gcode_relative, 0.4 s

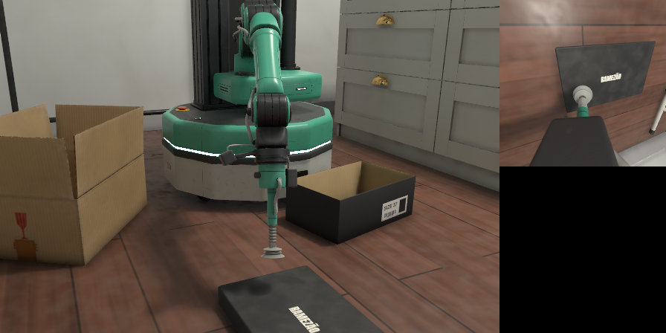R 682 -253 97, 29 -12 -95, 96 2 29, 40. Camera 1374 -609 508, -87 39 -29, 41 91 0

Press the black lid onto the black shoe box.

G91 G1 X9.5 Y11.7 Z-14.8 A0.6 B1.0 C-0.2 S40.0
